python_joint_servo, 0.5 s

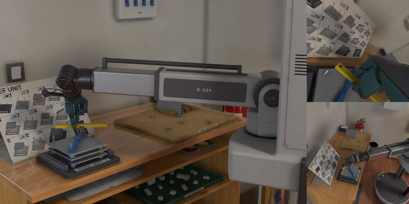R joints -15 93 186 -38 -86 76, 770 81 148, -4 -4 -100, 48 -88 1, 11, tips 16 34 121, 23 60 122, 7 60 123, -8 28 69, -16 29 61. Torso joints 684. Base. Camera -170 1301 627, 43 -87 -25, -90 -44 -1
arm.servo_j([-0.270, 1.621, 0.186, -0.655, -1.498, 1.331])
arm.gripper.move(0.011)
arm.move_thumb(0.016, 0.034, 0.121)
arm.move_index(0.023, 0.060, 0.122)
arm.move_middle(0.007, 0.060, 0.123)
arm.move_ring(-0.008, 0.028, 0.069)
arm.move_little(-0.016, 0.029, 0.061)
torso.move(0.684)
base.move(0.000, 0.000, 0.000)

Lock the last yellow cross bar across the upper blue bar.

arm.servo_j([-0.298, 1.598, 0.205, -0.662, -1.510, 1.386])
arm.gripper.move(0.000)
arm.move_thumb(0.017, 0.054, 0.112)
arm.move_index(0.022, 0.050, 0.119)
arm.move_middle(0.006, 0.047, 0.117)
arm.move_ring(-0.008, 0.028, 0.067)
arm.move_little(-0.015, 0.029, 0.063)
